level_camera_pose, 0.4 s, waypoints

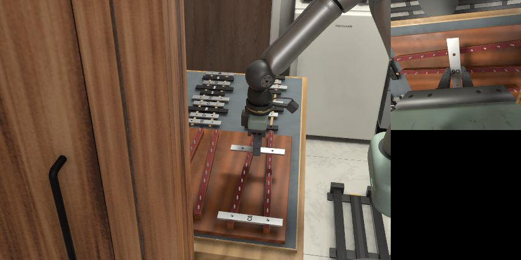R 150 749 1090, 0 100 1, -20 1 -98, 24. Base. Camera 1714, -2 53 85, 100 3 0
R538687522500600501480501402024 B500500500

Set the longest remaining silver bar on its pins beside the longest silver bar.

R531688486500600500480500402021
